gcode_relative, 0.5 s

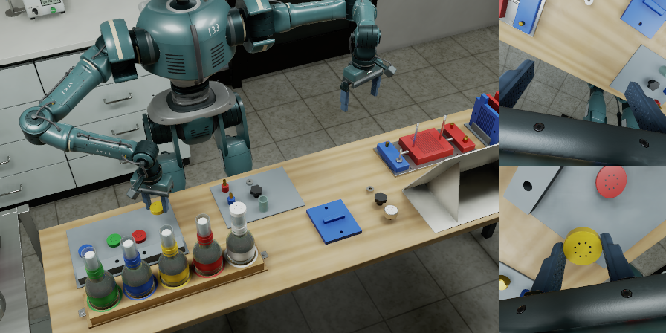R 374 -220 908, 0 0 -100, -55 -83 0, 43. L 371 420 1119, 1 0 -100, 29 -96 1, 110. Base. Camera 1576 -302 2169, -69 22 -69, 33 94 -3

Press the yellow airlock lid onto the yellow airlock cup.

T1 G91 G1 X77.5 Y-2.4 Z89.4 A0.0 B0.0 C0.0 S33.8
